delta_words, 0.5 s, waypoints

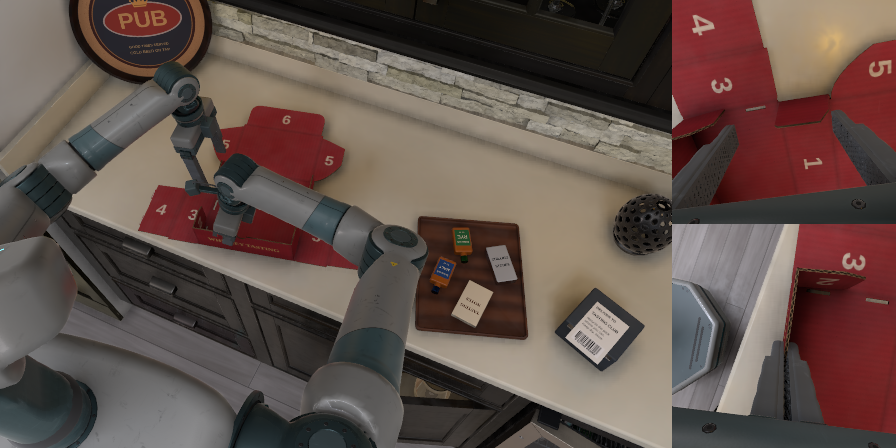R -251 1094 628, -24 97 5, 20 0 98, 2. L -301 1049 799, 8 100 -3, 24 1 97, 102. Base. Camera 1151, 0 85 52, 100 1 0

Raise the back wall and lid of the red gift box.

R down 12 tipaway 0 close 2 L right 3 down 60 away 13 tipaway 1 tipleft 1 close 3 B500500500
